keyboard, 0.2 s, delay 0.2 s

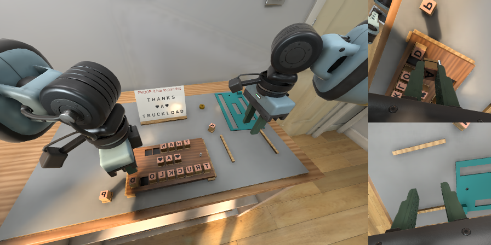R 198 295 266, 0 100 0, -20 0 98, 34. L -134 317 150, -1 100 -1, -44 0 90, 17. Base. Head 0 47. Camera 1224, 0 73 68, 100 0 0

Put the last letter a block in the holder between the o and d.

L> d3 f3 s2 e2 x17
